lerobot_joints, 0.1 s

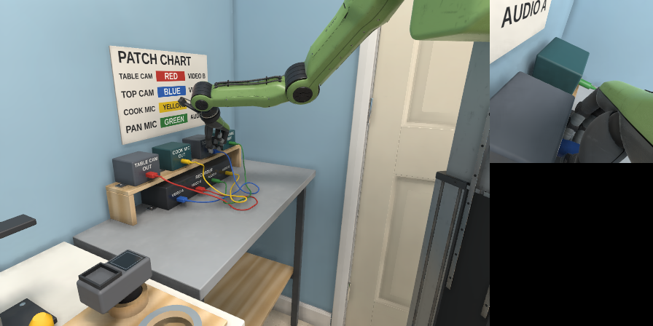R joints 18 39 64 -96 119, 413 -589 928, 15 -12 -98, -67 -74 -1, 14, tips 11 33 124, 23 61 125, 6 63 123, -10 43 56. Torso joints 850. Base. Camera 489 397 1174, -18 -94 -29, -98 19 -1
{"j1.pos": 18.0, "j2.pos": 39.2, "j3.pos": 64.2, "j4.pos": -95.5, "j5.pos": 119.0, "grip.pos": 15, "thumb_x.pos": 11.4, "thumb_y.pos": 32.5, "thumb_z.pos": 123.8, "index_x.pos": 23.3, "index_y.pos": 60.7, "index_z.pos": 124.7, "middle_x.pos": 6.1, "middle_y.pos": 63.2, "middle_z.pos": 123.2, "ring_x.pos": -10.0, "ring_y.pos": 42.9, "ring_z.pos": 55.5, "t1.pos": 850.0, "forward.pos": 0.0, "left.pos": 0.0, "turn_left.pos": 0.0}

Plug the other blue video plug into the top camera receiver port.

{"j1.pos": 19.5, "j2.pos": 39.1, "j3.pos": 61.7, "j4.pos": -93.6, "j5.pos": 118.0, "grip.pos": 0, "thumb_x.pos": 18.2, "thumb_y.pos": 52.0, "thumb_z.pos": 117.0, "index_x.pos": 21.9, "index_y.pos": 50.7, "index_z.pos": 121.4, "middle_x.pos": 5.5, "middle_y.pos": 54.7, "middle_z.pos": 119.9, "ring_x.pos": -10.0, "ring_y.pos": 43.0, "ring_z.pos": 55.4, "t1.pos": 850.0, "forward.pos": 0.1, "left.pos": 0.0, "turn_left.pos": 0.0}
